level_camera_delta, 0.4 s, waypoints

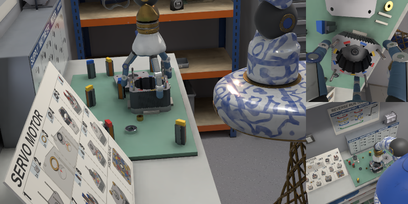R -32 507 1185, 0 100 0, 98 0 -20, 137, tips 0 -77 147, 66 38 147, -66 38 147. Base. Camera 583, -2 43 90, 100 5 0

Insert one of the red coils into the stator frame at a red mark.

R500456500500500500502t500499500i501501500m499501500
